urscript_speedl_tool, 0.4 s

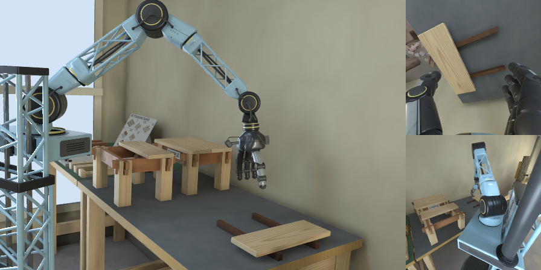R 207 354 1381, 12 99 -6, -19 8 98, 146, tips 0 -86 176, 30 84 178, 0 83 178, -30 83 178. Base. Camera 565, 1 15 99, 100 -5 0

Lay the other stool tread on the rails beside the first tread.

speedl(in_tool([-0.095, -0.179, 0.148, -0.18, 0.15, -0.65]), a=5)
rq_move(11)
set_thumb([0.000, 0.000, 0.000])
set_index([0.000, 0.000, 0.000])
set_middle([0.000, 0.000, 0.000])
set_ring([0.000, 0.000, 0.000])
set_base([0.000, 0.000, 0.000])
